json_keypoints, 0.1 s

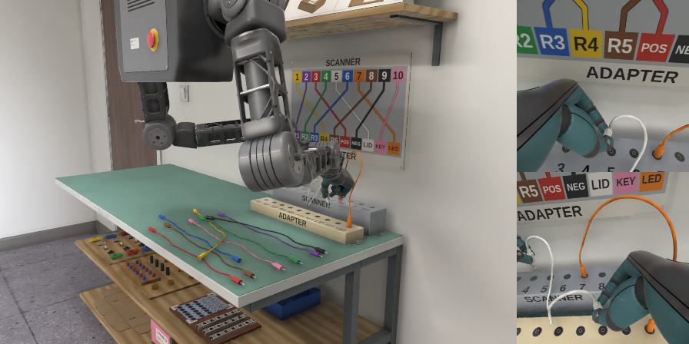R 431 -108 118, 15 59 -79, 97 -25 0, 0, tips 15 36 124, 16 59 125, 7 44 65, -10 43 58. L 525 42 151, 19 -54 -82, -94 -34 0, 0, tips 15 -37 124, 16 -59 125, 7 -45 63, -10 -43 56. Base. Camera -510 -971 444, 60 77 -20, 79 -61 0
{"right": {"points": [412.6, -179.7, 212.8, 420.9, -105.8, 118.1, 440.6, -110.9, 118.0], "thumb": [14.9, 36.1, 124.1], "index": [15.8, 58.7, 125.0], "middle": [6.9, 43.9, 65.3], "ring": [-10.1, 42.6, 57.9]}, "left": {"points": [502.3, 106.3, 249.2, 516.0, 38.2, 150.8, 534.8, 45.0, 150.8], "thumb": [15.3, -37.3, 124.0], "index": [16.1, -58.6, 124.9], "middle": [6.9, -44.7, 63.1], "ring": [-10.0, -43.0, 56.1]}, "base": [0.0, 0.0, 0.000]}

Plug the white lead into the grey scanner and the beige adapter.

{"right": {"points": [413.4, -181.4, 184.5, 423.0, -104.4, 92.4, 442.9, -109.6, 92.4], "thumb": [16.0, 40.0, 123.1], "index": [16.8, 53.8, 124.0], "middle": [6.9, 43.9, 66.4], "ring": [-10.0, 41.5, 58.0]}, "left": {"points": [508.7, 105.3, 223.6, 525.1, 30.5, 130.6, 543.8, 37.4, 130.5], "thumb": [17.0, -49.3, 120.1], "index": [17.7, -48.1, 121.2], "middle": [6.8, -44.3, 63.5], "ring": [-10.0, -43.0, 56.0]}, "base": [-0.1, 0.1, 0.000]}
